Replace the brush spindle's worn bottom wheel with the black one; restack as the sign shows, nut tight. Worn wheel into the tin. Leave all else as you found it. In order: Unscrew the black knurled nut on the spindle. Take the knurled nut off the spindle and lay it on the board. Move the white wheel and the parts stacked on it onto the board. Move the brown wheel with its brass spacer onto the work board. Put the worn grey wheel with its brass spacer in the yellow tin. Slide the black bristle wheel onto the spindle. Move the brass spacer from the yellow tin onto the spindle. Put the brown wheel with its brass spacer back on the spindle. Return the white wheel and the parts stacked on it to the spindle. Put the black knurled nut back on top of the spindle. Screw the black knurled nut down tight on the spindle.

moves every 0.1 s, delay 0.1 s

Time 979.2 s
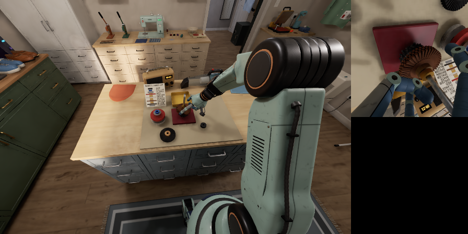C551 R519639379457588519419453535102t500527598i565538647m435537647e548528301 E494551

R495513501
R496512501
R498507501t500500501
hold
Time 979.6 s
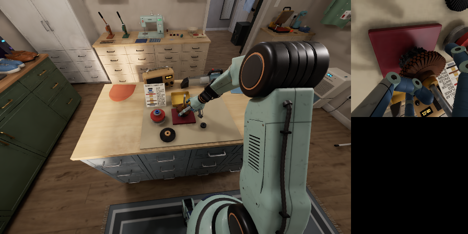C551 R517644379457588518419453535102t500527598i565538647m435537647e547530304 E494551

Rt500501502
hold
Rt500501502i495497500m506497500
Rt500500501i483490503m518490503
Rt500499498i482490503m518490503
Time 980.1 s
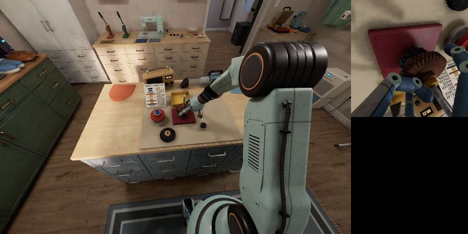C551 R517644379457588519419453535097t500528601i562536647m439535647e547530304 E494551

Rt500499497i483490502m517490502
Ri482491501m518491501
Rm518493501
Ri483495501m518495501
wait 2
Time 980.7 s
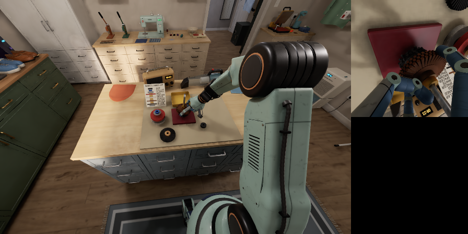C551 R517644379457588519419453535084t500527598i555528649m445528649e547530304 E494551

Rt500500501
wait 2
R499493501501500502500
R498483501502500504500
R498472501
R499464500
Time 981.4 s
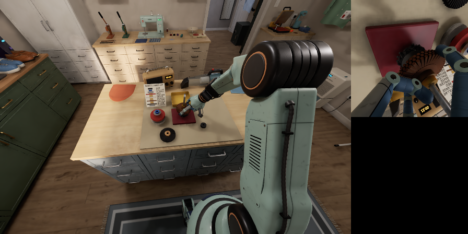C552 R517641379454587520421450535083t500527599i555527649m446527649e548529302 E494551

R500461500
R500460500
R500461500
R500462501
